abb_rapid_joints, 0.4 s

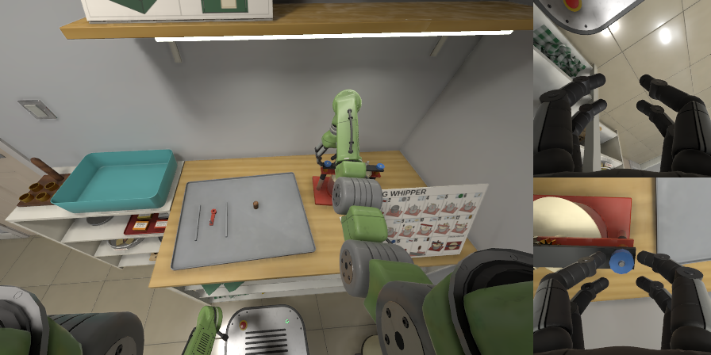R joints 10 39 37 37 61 -149 -34, 645 -299 1065, 0 0 -100, 9 100 0, 36, tips 19 -26 146, 18 26 147, -18 26 147, -18 -26 146. L joints -2 -17 -13 71 147 57 147, 130 255 546, -10 24 -97, -83 51 21, 40, tips 18 28 147, 18 -28 147, -18 -28 147, -18 28 147. Torso joints 780. Base. Camera 109 -6 1622, 64 -4 -77, -7 -100 0
T_ROB_R: MoveAbsJ [10.2,39.3,36.5,37.5,61.3,-149.5,-33.6], vmax, fine, tool0;
T_ROB_R: g_MoveTo 36.4;
T_ROB_R: Set_thumb [18.9,-26.4,146.3];
T_ROB_R: Set_index [18.4,26.1,146.5];
T_ROB_R: Set_middle [-18.4,26.3,147.0];
T_ROB_R: Set_ring [-18.4,-26.3,146.4];
T_ROB_L: MoveAbsJ [-1.9,-17.2,-12.5,71.1,146.5,57.0,147.4], vmax, fine, tool0;
T_ROB_L: g_MoveTo 39.9;
T_ROB_L: Set_thumb [18.4,28.1,146.7];
T_ROB_L: Set_index [18.4,-27.8,146.5];
T_ROB_L: Set_middle [-18.4,-27.8,146.5];
T_ROB_L: Set_ring [-18.4,27.7,146.5];
Set_torso [780.2];
Set_base [0.0,0.0,0.0];

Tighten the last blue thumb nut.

T_ROB_R: MoveAbsJ [9.7,40.9,33.6,39.2,61.7,-150.1,-45.3], vmax, fine, tool0;
T_ROB_R: g_MoveTo 20.4;
T_ROB_R: Set_thumb [18.9,-16.8,146.3];
T_ROB_R: Set_index [18.4,15.9,146.5];
T_ROB_R: Set_middle [-18.4,15.5,146.5];
T_ROB_R: Set_ring [-18.4,-16.2,146.4];
T_ROB_L: MoveAbsJ [-2.0,-17.3,-12.5,71.1,146.5,57.0,147.4], vmax, fine, tool0;
T_ROB_L: g_MoveTo 39.6;
T_ROB_L: Set_index [18.4,-27.6,146.7];
T_ROB_L: Set_middle [-18.4,-27.6,146.7];
T_ROB_L: Set_ring [-18.4,28.3,146.7];
